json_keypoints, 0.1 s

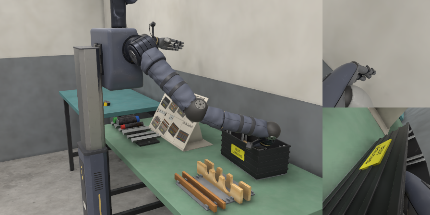R 512 -479 35, 32 -3 -95, 8 100 0, 42, tips 18 17 125, 24 74 126, 7 74 127, -10 42 56, -22 42 51. L 549 284 510, 68 -69 -24, -72 -70 -1, 96, tips 15 12 123, 21 -106 124, 4 -106 125, -13 -107 122, -28 -104 102. Base. Camera -468 -1413 637, 45 86 -26, 89 -46 -1
{"right": {"points": [473.4, -476.0, 148.5, 509.6, -510.0, 34.9, 514.5, -448.2, 34.9], "thumb": [18.0, 17.3, 124.8], "index": [23.9, 74.4, 125.6], "middle": [7.1, 74.1, 126.6], "ring": [-9.8, 42.3, 55.9], "little": [-22.1, 41.8, 50.8]}, "left": {"points": [467.8, 367.7, 538.9, 507.6, 243.9, 509.3, 590.7, 324.8, 510.1], "thumb": [15.0, 12.0, 123.1], "index": [21.1, -105.6, 124.2], "middle": [4.0, -106.2, 125.3], "ring": [-12.6, -106.9, 121.5], "little": [-28.1, -104.4, 102.2]}, "base": [0.0, 0.0, 0.000]}

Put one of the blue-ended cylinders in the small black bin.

{"right": {"points": [472.0, -474.2, 147.8, 507.1, -514.5, 34.2, 513.0, -440.9, 33.9], "thumb": [16.0, 10.3, 124.8], "index": [22.9, 83.4, 125.6], "middle": [6.1, 83.1, 125.6], "ring": [-9.8, 40.3, 58.9], "little": [-22.1, 40.8, 51.8]}, "left": {"points": [467.3, 368.6, 538.8, 507.0, 244.9, 509.3, 590.2, 325.8, 510.2]}}
